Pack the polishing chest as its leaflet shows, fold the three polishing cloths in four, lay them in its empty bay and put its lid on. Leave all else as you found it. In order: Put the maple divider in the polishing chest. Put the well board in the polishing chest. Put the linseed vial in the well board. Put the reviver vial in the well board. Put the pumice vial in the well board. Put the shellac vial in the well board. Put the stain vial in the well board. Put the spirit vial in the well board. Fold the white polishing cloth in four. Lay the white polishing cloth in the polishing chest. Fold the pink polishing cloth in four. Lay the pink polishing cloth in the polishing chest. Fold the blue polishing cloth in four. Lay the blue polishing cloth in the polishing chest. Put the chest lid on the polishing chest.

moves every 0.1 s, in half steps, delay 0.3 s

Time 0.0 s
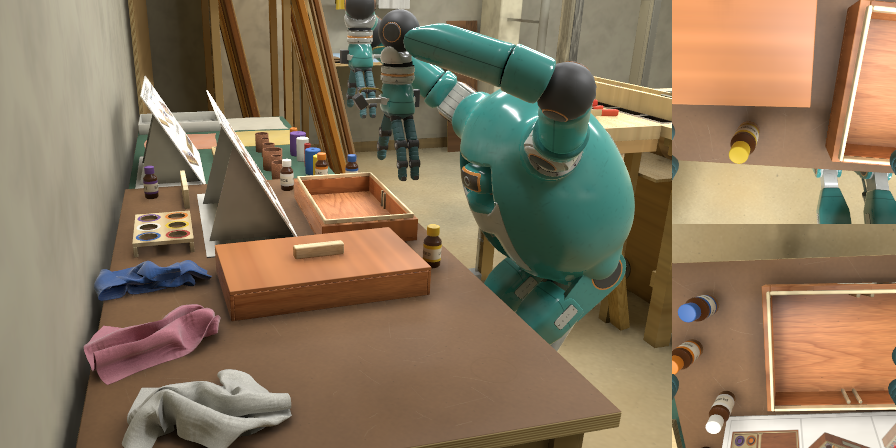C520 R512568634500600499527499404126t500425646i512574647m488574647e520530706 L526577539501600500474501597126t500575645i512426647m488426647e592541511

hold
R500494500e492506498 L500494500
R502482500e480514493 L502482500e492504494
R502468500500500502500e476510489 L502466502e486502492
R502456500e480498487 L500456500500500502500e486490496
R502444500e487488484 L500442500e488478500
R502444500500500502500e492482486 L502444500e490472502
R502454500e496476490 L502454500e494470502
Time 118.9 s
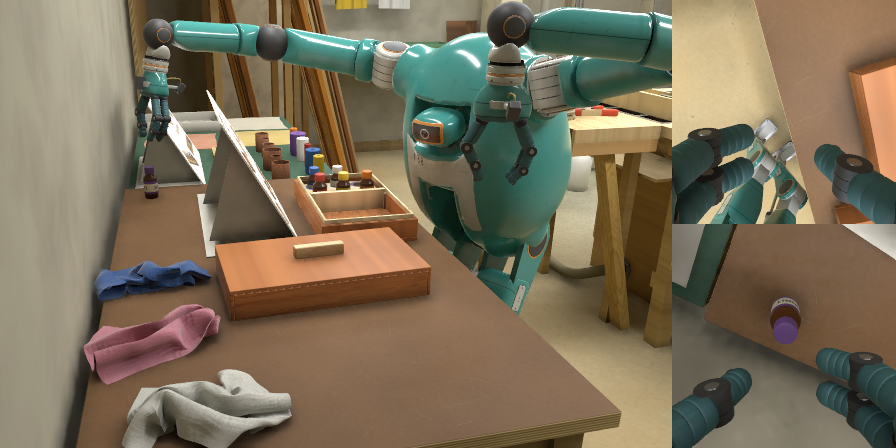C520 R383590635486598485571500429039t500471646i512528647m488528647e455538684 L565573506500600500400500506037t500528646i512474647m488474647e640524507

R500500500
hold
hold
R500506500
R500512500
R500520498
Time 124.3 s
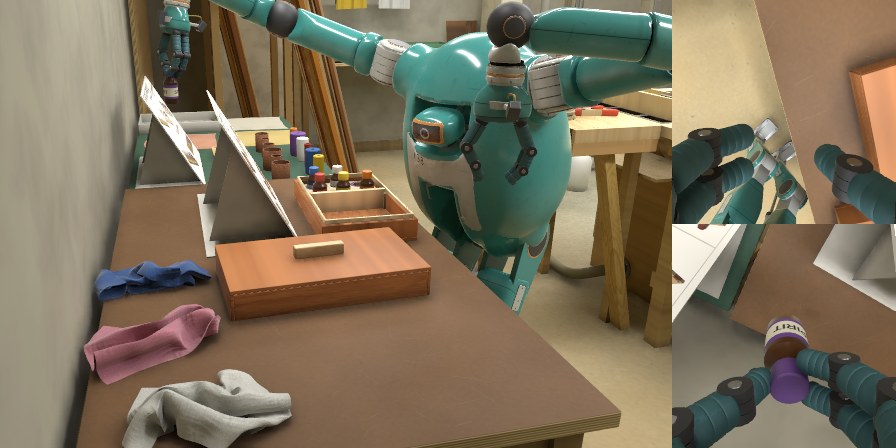C520 R400547647485598485571500430014t500485646i512515646m488517647e464521699 L565573506500600500400500506037t500528646i512474647m488474647e640524507

R582506511
R582510497
R583512487
R585514481
R585516477
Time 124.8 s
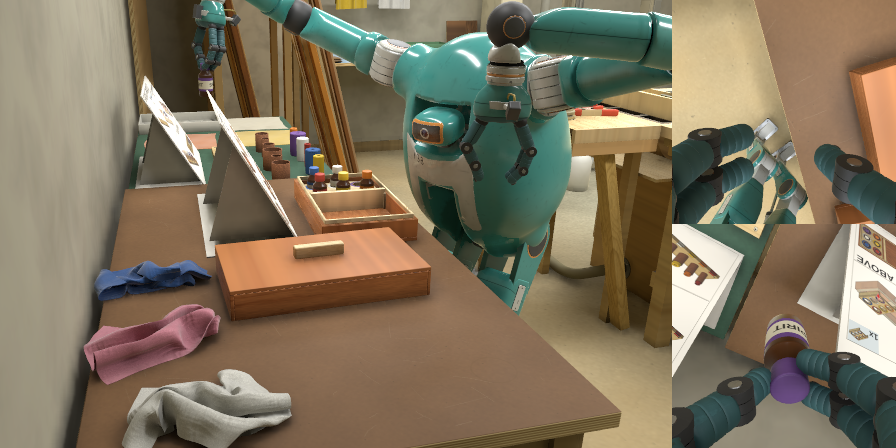C520 R421546654484598486571501429014t500485646i512515646m488517647e474521716 L565573506500600500400500506037t500528646i512474647m488474647e640524507

R581518475
R577518471498498498500
R571520462498488498500
R568526456500480498500
R562528448500476498500
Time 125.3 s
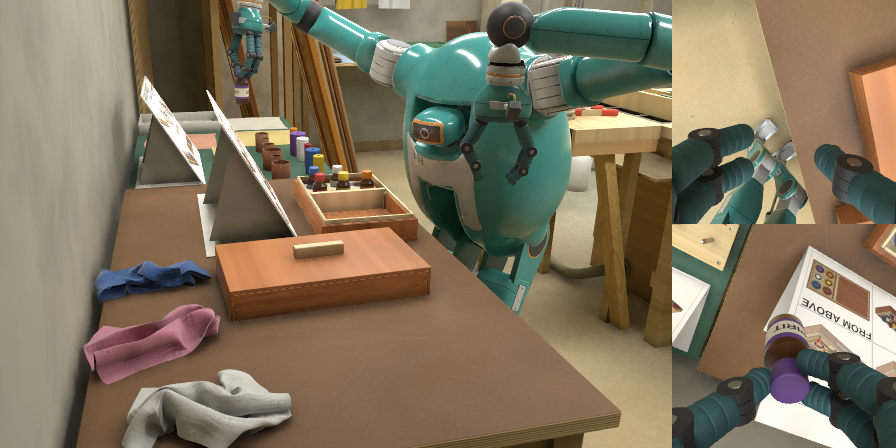C520 R444550648484598486571501430014t500485645i512515646m488517647e479521722 L565573506500600500400500506037t500528646i512474647m488474647e640524507

R558530442500474498500
R558530440500472498500
R558530440498472500500e473494461
R558530440498474500500
R556528444500476500500
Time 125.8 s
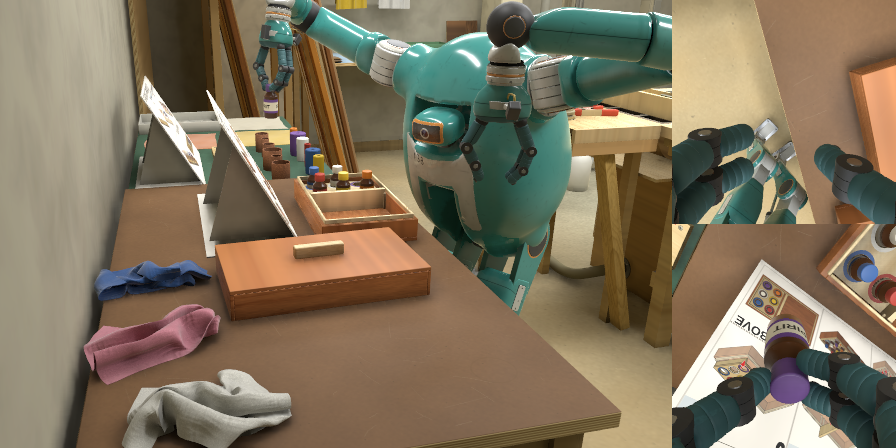C520 R462558635488598483583500445014t500485645i512515646m488517647e474521716 L565573506500600500400500506037t500528646i512474647m488474647e640524507

R544524456500480498500
R531516467498484498500
R517508483
hold
hold
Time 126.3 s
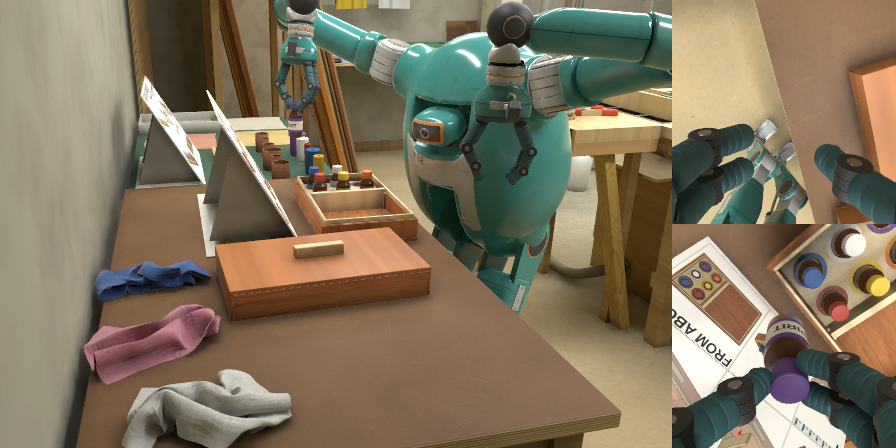C520 R477565620493598481594500465014t500485645i512516646m488517647e467520704 L565573506500600500400500506037t500528646i512474647m488474647e639524507

R500500500
B500500499
B497501492
B493502478
B488503462
B484505448
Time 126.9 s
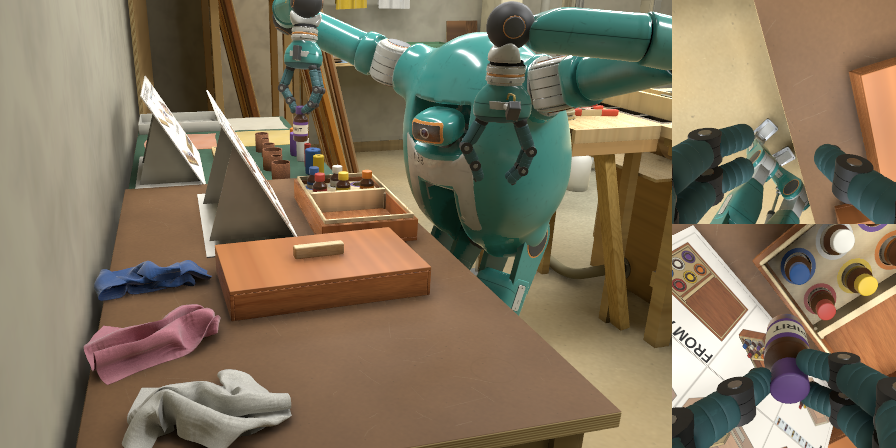C520 R477566620493598480594500466014t500485645i512516646m488517647e467520705 L564573506500600500400500507037t500528646i512474647m488474647e639524507

Rt500516493i500487495m500485494 B481506438
B480506432
B479506430
B479507432
B481506438
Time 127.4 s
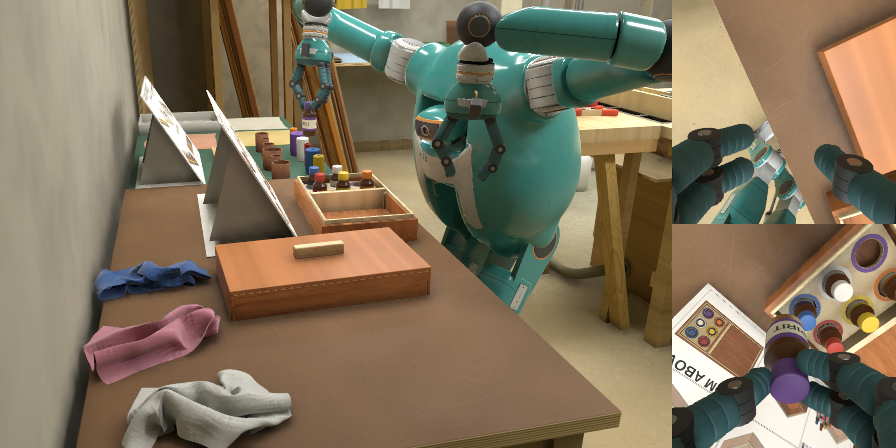C520 R486566645489598482585500448014t500485645i512515646m488517647e492520729 L548573516500600500404500527037t500528646i512474647m488474647e621524502

B485505448
B488504460
B493502475
R498500500502500500500 B497500490
hold
